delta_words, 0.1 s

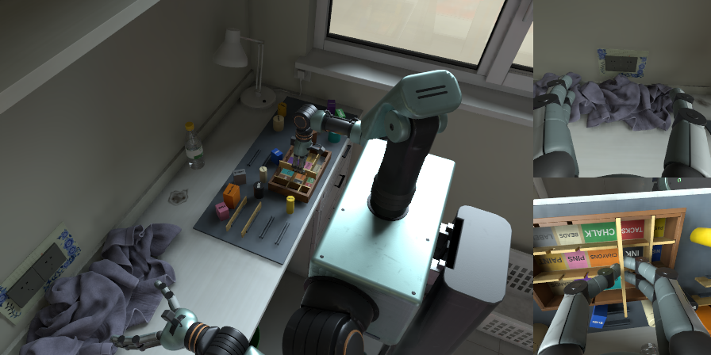R 115 1130 1061, -2 100 -7, -44 -8 -89, 0, tips 0 -8 145, 12 7 146, -12 7 146. L -297 895 396, -88 19 43, 44 0 90, 126, tips 0 75 145, 12 -74 147, -12 -74 147. Base. Camera 1210, -1 74 67, 100 1 0

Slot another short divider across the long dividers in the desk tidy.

R down 3 open 1t500530480i500474486m500476486 L tipaway 0
